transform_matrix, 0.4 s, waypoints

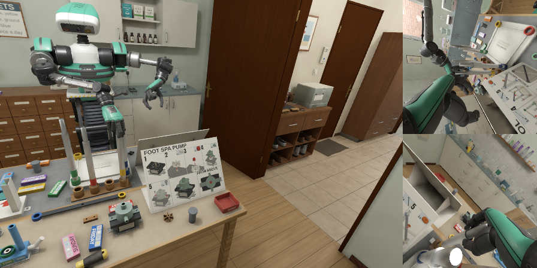R 642 77 316, 0 1 -100, 97 25 1, 20, tips 15 29 125, 24 63 126, 6 64 125, -9 40 60, -21 40 54. L 568 280 413, 57 7 -82, 5 99 11, 46, tips 15 -17 124, 24 -77 125, 6 -78 125, -10 -40 66, -21 -39 60. Base. Camera 1572 -29 772, -77 46 -44, 48 87 8
right matrix: -0.250 0.968 0.004 0.642 0.968 0.250 0.005 0.077 0.004 0.005 -1.000 0.316; gripper: 0.020; thumb: 0.015 0.029 0.125; index: 0.024 0.063 0.126; middle: 0.006 0.064 0.125; ring: -0.009 0.040 0.060; little: -0.021 0.040 0.054
left matrix: -0.820 0.049 0.570 0.568 0.105 0.992 0.066 0.280 -0.562 0.114 -0.819 0.413; gripper: 0.046; thumb: 0.015 -0.017 0.124; index: 0.024 -0.077 0.125; middle: 0.006 -0.078 0.125; ring: -0.010 -0.040 0.066; little: -0.021 -0.039 0.060
base: 0.000 0.000 0.000

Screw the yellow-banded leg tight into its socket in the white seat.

right matrix: -0.377 0.926 0.004 0.628 0.926 0.377 0.006 0.066 0.004 0.006 -1.000 0.372; gripper: 0.005; thumb: 0.018 0.053 0.117; index: 0.022 0.049 0.122; middle: 0.006 0.054 0.121; ring: -0.010 0.041 0.058; little: -0.021 0.041 0.052
left thumb: 0.015 -0.016 0.124
